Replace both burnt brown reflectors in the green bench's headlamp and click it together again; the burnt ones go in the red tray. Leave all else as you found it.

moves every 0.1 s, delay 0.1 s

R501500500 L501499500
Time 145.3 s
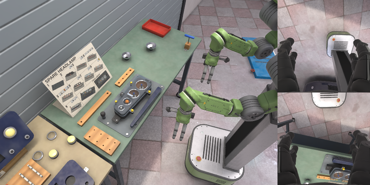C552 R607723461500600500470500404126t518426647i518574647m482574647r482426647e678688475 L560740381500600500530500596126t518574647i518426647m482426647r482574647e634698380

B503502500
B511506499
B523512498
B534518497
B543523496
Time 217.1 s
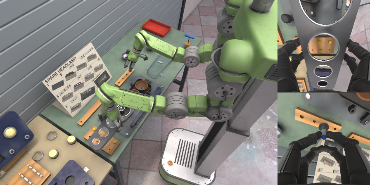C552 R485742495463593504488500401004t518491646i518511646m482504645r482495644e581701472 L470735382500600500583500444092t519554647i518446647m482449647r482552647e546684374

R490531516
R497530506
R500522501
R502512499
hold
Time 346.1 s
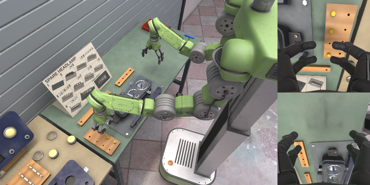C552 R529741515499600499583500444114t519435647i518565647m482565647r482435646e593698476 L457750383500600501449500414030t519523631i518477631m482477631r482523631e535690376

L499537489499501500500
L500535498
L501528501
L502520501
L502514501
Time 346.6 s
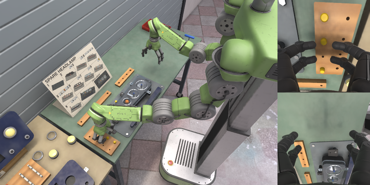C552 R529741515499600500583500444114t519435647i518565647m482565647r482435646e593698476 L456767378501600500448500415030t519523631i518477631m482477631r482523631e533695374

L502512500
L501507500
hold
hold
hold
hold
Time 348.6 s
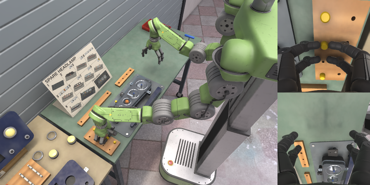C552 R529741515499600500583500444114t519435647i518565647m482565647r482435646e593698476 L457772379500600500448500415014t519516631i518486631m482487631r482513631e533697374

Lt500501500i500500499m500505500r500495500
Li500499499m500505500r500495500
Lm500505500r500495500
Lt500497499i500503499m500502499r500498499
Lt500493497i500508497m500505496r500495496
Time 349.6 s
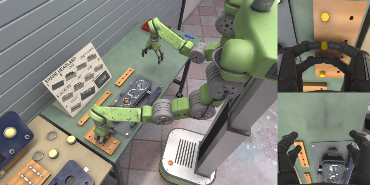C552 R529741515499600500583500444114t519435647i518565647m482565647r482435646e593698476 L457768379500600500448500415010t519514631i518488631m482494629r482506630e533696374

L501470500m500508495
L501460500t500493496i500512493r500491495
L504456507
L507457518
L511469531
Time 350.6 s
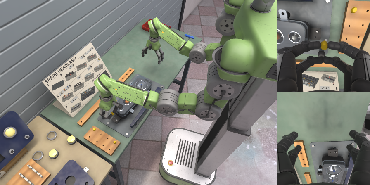C552 R529742515499600500583500444114t519435647i518565647m482565647r482435646e593698476 L465744405500600499448499415010t519514631i518488631m482494629r482506630e539689382

L518500549
L517499549
L517499549
L517499549
L517499550
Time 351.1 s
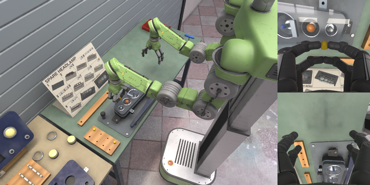C552 R529741515499600500583500444114t519435647i518565647m482565647r482435646e593698476 L474744431500600499448499415010t519514631i518488631m482494629r482506630e541687392

L517499550e498496524
L517499549
L518500549
L517499549
L517499547
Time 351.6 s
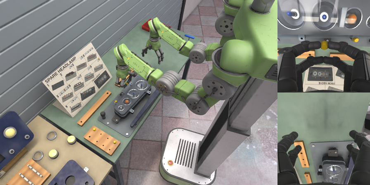C552 R529741515499600500583500444114t519435647i518565647m482565647r482435646e593698476 L483744459500600499448499415010t519514631i518488631m482494629r482506630e541684406

L514505539
L510515526
L506521514
L502521504
L500515499
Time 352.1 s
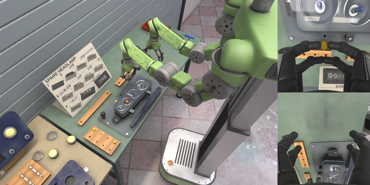C552 R529742515499600499583500444114t519435647i518565647m482565647r482435646e593698476 L489750475500600499448499415010t519514631i518488631m482494629r482506630e540681417

L500506498
hold
hold
L501499498
L501502498
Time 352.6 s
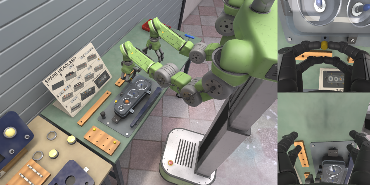C552 R529742515499600499583500444114t519435647i518565647m482565647r482435646e593698476 L489753475500600500448500415010t519514631i518488631m482494629r482506630e540682417

L501506497
L501509497
L501509498
L501509499
L502509499
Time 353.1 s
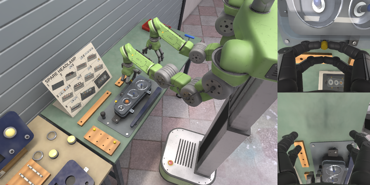C552 R529742515499600499583500444114t519435647i518565647m482565647r482435646e593698476 L489758474500600500448500415010t519514631i518488631m482494629r482506630e540684417

L502509498
L502508498
L501506498
hold
hold
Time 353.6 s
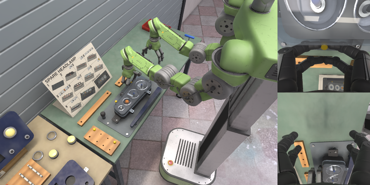C552 R529742515499600499583500444114t519435647i518565647m482565647r482435646e593698476 L489762474500600500448500415010t519514630i518488630m482494629r482506630e540685417

Lt500495498i500510495m500507496r500493496
Lt500498500i500504499m500502499r500498499
Lt500501500i500499500m500499500r500501500
hold
Lt500502500i500498500m500498500r500502500
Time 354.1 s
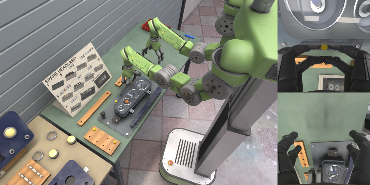C552 R529742515499600499583500444114t519435647i518565647m482565647r482435646e593698476 L489762474500600500448500415013t519515631i518486631m482493630r482507630e540685417

Lt500502500i500498500m500498500r500502500
Lt500506500i500494500m500493500r500507500
L501499499t500506499i500493499m500489500r500511500
Lt500503500i500496500m500490501r500510501
Lt500499500
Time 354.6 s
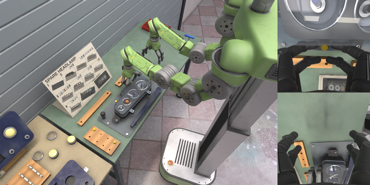C552 R529742515499600499583500444114t519435647i518565647m482565647r482435646e593698476 L489762474500600500448500415025t519521630i518481630m482485630r482515630e540685417

hold
Lr500502500
Lm500499500
L500496499
L500492499
L500490499
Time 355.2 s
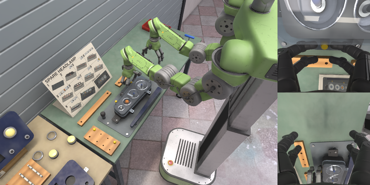C552 R529742515499600499583500444114t519435647i518565647m482565647r482435646e593698476 L489761474500600500448500415024t519520631i518480631m482480631r482520631e540685417

L501491498
L501494498
hold
hold
hold
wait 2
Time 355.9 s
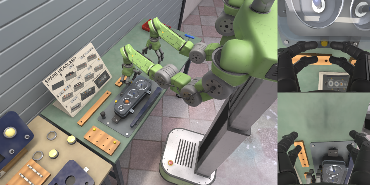C552 R529742515499600499583500444114t519435647i518565647m482565647r482435646e593698476 L489758474500600500448500415024t519520631i518480631m482480631r482520631e540684417

L501499498
hold
L500499498
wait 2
Lt500495500i500505500m500505500r500495500
hold
Li500505500m500505500r500495500
Lt500497500i500505500m500505500r500495500
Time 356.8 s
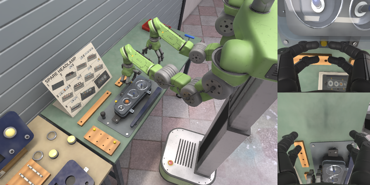C552 R529742515499600499583500444114t519435647i518565647m482565647r482435646e593698476 L489758474500600500448500415016t519515631i518484631m482484631r482516631e540684417

Li500505500m500505500r500495500
Lt500497500i500505500m500505500r500495500
Lt500497500i500505500m500505500r500495500
Lt500496500i500505500m500505500r500495500
Lt500496500i500505500m500505500r500495500
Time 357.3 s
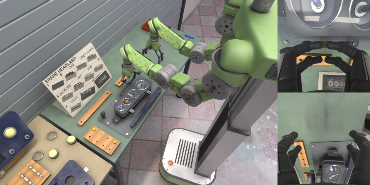C552 R529742515499600499583500444114t519435647i518565647m482565647r482435646e593698476 L489758474500600500448500415005t519511631i518491631m482491631r482509631e540684417

Lt500496500i500505500m500505500r500495500
L501501498t500496500
L501504498t500500499i500501499m500502499r500498499
L501507498t500498498i500505497m500505497r500495497
L502511498t500496497i500508496m500509495r500491495
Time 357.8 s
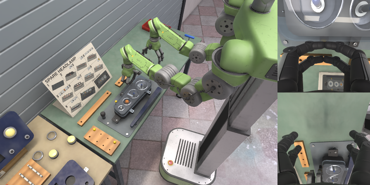C552 R529741515499600499583500444114t519435647i518565647m482565647r482435646e593698476 L489759474500600500448500415000t519508630i518495630m482494632r482507632e540684417

L502514497t500493496i500511494m500512492r500488492
L502519497
L503522496t500493498
L503523496
L503524496t500494500i500510498
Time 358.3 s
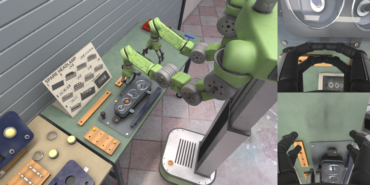C552 R530741514499600500583501444114t519435647i518565647m482565647r482435646e593698476 L489760474500600500448500415000t519507626i518496626m482494631r482506631e538684418

hold
L503520496
L503514497
L502508497
L502503497
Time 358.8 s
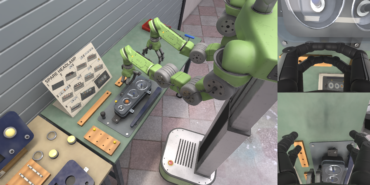C552 R529742515499600499583500444114t519435647i518565647m482565647r482435646e593699476 L489760474501600500448500415000t519507627i518496627m482494631r482506631e539684418

L502502498
L502502498
hold
hold
hold
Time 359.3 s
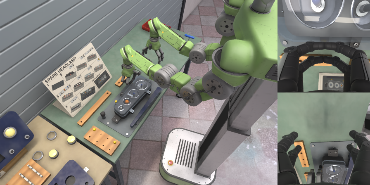C552 R529741515499600499583500444114t519435647i518565647m482565647r482435646e593698476 L489760474500600500448500415000t519507629i518496629m482494631r482506631e539684417

L502495498t500496498i500507496m500509494r500491494
L501485497t500504500i500497499m500499497r500501497
L500474495t500512501i500485501m500487499r500513499
L500469490500498500500t500515502i500481501m500483500r500517500
L498477475500493500500i500484502
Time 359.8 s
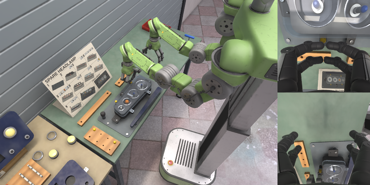C552 R529742515499600499583500444114t519435647i518565647m482565647r482435646e593698476 L489752473500600500448500415010t519515630i518489629m482489629r482511629e540683416

L495489461500488500500r500508501e505509475
L493497452500485500500e506513471
L492500451500483500500t500500499e506511472
L493501454500482499500e506509475
L495501457499482499500e505506478
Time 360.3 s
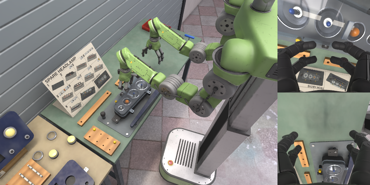C552 R529741515499600499583500444114t519435647i518565647m482565647r482435646e593698476 L485748451500600501471501404030t519523631i518477631m482477630r482523631e544687403

L495500460499482500500
L495500462499482500500
L495500463500482500500
L495499464500482500500
L495499465499482500500
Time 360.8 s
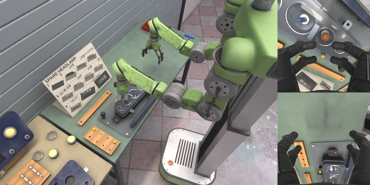C552 R529741515499600499583500444114t519435647i518565647m482565647r482435646e593698476 L482748431500600501505501400030t519523630i518477631m482477630r482523631e548689391

L495500466499482500500
L496500467500482500500
L496500467500482500500
L496499467499482500500
L496500468499482500500
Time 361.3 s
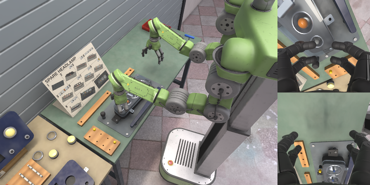C552 R529741515499600499583500444114t519435647i518565647m482565647r482435646e593698476 L479748413500600501538501407030t519523630i518477631m482477630r482523631e550690384

L496500468500482500500
L495500467500482500500
L495499467500482500500
L496499466499482500500
L496500466499482500500
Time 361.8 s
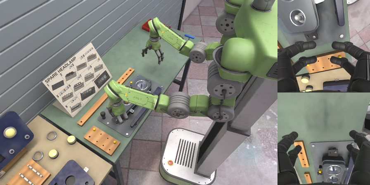C552 R529741515499600499583500444114t519435647i518565647m482565647r482435646e593698476 L476748395500600501566500425030t519523630i518477631m482477630r482523631e551689378

L496500465500482500500
L495500464500482500500
L495500464499482500500
L495501464499482500500
L496504465500482501500
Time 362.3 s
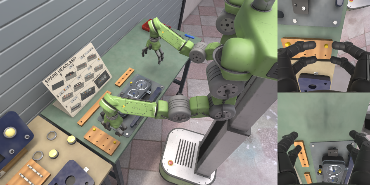C552 R529741515499600499583500444114t519435647i518565647m482565647r482435646e593698476 L472748376501600500588500452030t519523630i518477631m482477630r482523631e550688373

L496514471500482501500
L498525479499482500500
L499534489499484500500
L500538496499487501500e498515499
L501532500500492501500e499514500
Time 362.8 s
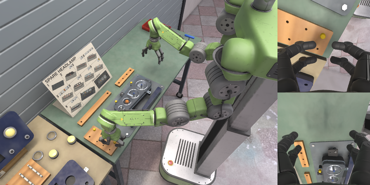C552 R529741514499600500583500444114t519435647i518565647m482565647r482435646e593698476 L470760365501600500598499482030t519523630i518477631m482477630r482523631e547691369

L501523501500497501500e499510500
L501516500500499501500
L502513500
L501507500
hold
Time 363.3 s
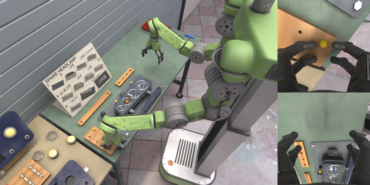C552 R529741515499600500583500444114t519435647i518565647m482565647r482435646e593698476 L470771365500600501599500487030t519523630i518477631m482477630r482523631e547696369

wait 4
L502500501
hold
hold
hold
L501500501t500495500i500505500m500505500r500495500
hold
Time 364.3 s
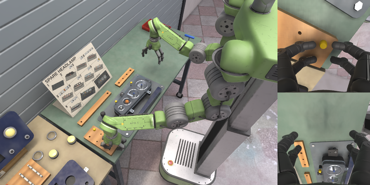C552 R529741515499600500583500444114t519435647i518565647m482565647r482435646e593698476 L471772365500600501599500487028t519522630i518478630m482478630r482522631e547696369

Lt500495500i500505500r500495500
Li500505500m500505500r500495500
Lt500498500i500505500r500495500
Lt500498500i500505500m500504500r500498500
L500499500t500497500i500505500m500504500r500500499
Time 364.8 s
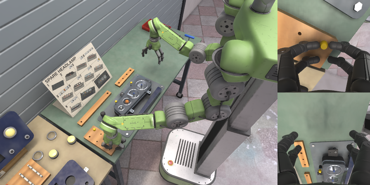C552 R529741515499600500583500444114t519435647i518565647m482565647r482435646e593698476 L471772365500600500599500487015t519516630i518485630m482485630r482516631e547696369

Lt500497500i500499500m500504500
Lt500501500m500504500r500500499
Lm500504501
Lm500504500
Lm500505500
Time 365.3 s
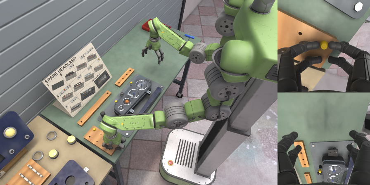C552 R529741515499600500583500444114t519435647i518565647m482565647r482435646e593698476 L470772365500600501599500487016t519516630i518484630m482490631r482517631e547696369

L501500500m500505500
Lt500498500i500503499m500502499r500497499
Lt500495498i500507497m500504497r500493497
Li500506497m500502497r500494497
L500496500m500502498r500494497
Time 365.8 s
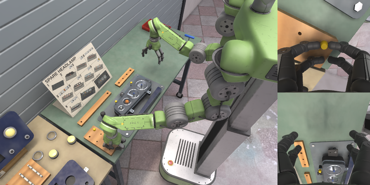C552 R529741515499600500583500444114t519435647i518565647m482565647r482435646e593698476 L471772365500600500599500487012t519514630i518486630m482496629r482517630e547696369

L500490500i500506497m500502498r500493496
L501483500500499500500i500505498m500501500r500497499
L501477500500497500500t500499499i500503499m500499501r500501501
L502469501500493500500
L502460501500488500500
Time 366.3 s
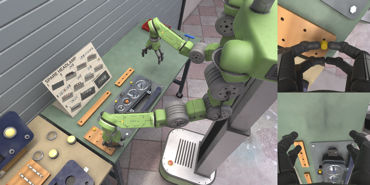C552 R529741515499600500583500444114t519435647i518565647m482565647r482435646e593698476 L470762365499600500600501492013t519515630i518486630m482496628r482512629e548692369

L504460506500485499500t500496499i500505499m500502500r500498500
L508467512500483499500t500495499i500506498m500503499r500496499
L512479519500482499500t500494498i500507497m500504498r500495498
L515488525500481500500i500509496m500504498
L518495529500482500500t499494497i500510495m500505498r500495498
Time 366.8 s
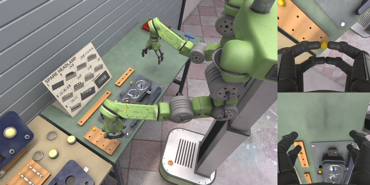C552 R529741515499600500583500444114t519435647i518565647m482565647r482435646e593698476 L474747372500600500598500520011t519513630i518486630m482498628r482510628e551686370

L519498532500482500500t499493496i500511494m500505497r500494497
L520500532500482499500
L520500532501482499500
L520500533501481500500
L520500534501481500500
